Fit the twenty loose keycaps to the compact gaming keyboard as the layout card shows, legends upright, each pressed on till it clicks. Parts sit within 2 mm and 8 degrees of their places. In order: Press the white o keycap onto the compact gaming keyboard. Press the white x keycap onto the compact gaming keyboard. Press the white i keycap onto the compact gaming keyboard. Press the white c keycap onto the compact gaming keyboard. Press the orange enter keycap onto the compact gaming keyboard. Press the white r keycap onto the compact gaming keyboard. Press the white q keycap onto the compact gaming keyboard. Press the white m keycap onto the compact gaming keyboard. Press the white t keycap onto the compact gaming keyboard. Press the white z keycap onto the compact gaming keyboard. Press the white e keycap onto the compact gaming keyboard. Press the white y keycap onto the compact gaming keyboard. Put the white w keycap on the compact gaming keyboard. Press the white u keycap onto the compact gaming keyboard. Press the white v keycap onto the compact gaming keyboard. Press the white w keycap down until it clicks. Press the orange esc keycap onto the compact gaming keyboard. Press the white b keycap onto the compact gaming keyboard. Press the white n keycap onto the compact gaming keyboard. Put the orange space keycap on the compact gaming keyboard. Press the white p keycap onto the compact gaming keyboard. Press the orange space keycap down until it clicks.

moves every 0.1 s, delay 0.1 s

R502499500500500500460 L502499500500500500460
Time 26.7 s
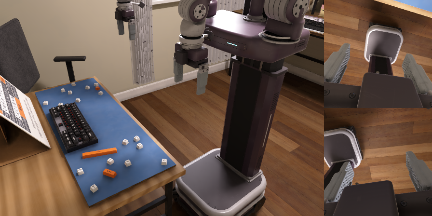C533 R456602571500600500440500580094e493488560 L521601434501600501441500580094e556485450

R506498493500500500460 L503498501501500500460
R512495483500500499460 L505496504501501500460
R519492471500501498460 L507494506502502499460
R526490461500501497460 L510492509503502498460
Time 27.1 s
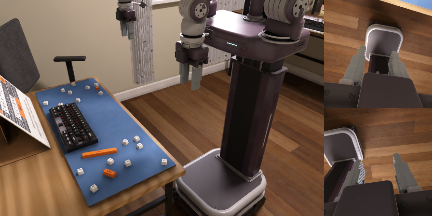C533 R458601566501600500440500580038e494487558 L522600435501600501441500581028e556485450

R529490455500501497478 L511491510504502498486
R530489453500501497500 L511491510504502498500
R530489453499501496500 L510491511504502497500
R530490454499501496500 L510491511504502498500
